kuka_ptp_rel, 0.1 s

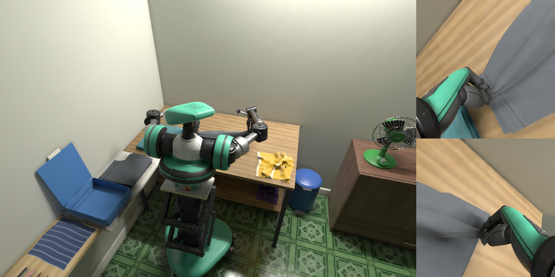R joints 97 36 -98 58 84 -65 31, 659 -265 77, -30 2 -96, 95 -9 -30, 0, tips 15 40 124, 20 52 126, 4 51 125, -12 47 122, -28 49 110. L joints 93 33 -96 72 83 -73 36, 583 159 53, -45 4 -89, -89 7 45, 1, tips 16 -37 125, 22 -53 126, 5 -53 125, -13 -47 122, -28 -49 109. Torso joints 232. Base. Camera -940 -427 1238, 75 24 -61, 28 -96 -3

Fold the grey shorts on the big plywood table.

R: PTP_REL {A1 1.32, A2 2.28, A3 -0.02, A4 4.23, A5 -0.74, A6 -0.82, A7 1.97}
L: PTP_REL {A1 1.62, A2 1.21, A3 -1.37, A4 2.59, A5 0.08, A6 0.48, A7 1.51}
L: GRIP(0.0)
SET_torso({t1 -0.9})
